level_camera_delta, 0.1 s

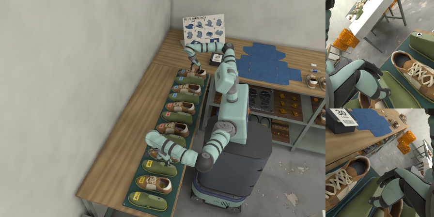R 266 1227 1632, -23 97 6, 93 23 -28, 36, tips 13 15 105, 18 64 105, 4 64 105. L 7 1226 766, -22 97 8, -93 -23 29, 37, tips 13 -14 105, 18 -64 105, 3 -64 105. Base. Camera 1348, 1 72 70, 100 -1 0

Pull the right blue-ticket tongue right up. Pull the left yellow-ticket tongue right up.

R516501543503500509499t500500500i500500500m500499500 L490501456501499510501t500500500i500500500m500500501 B500500500
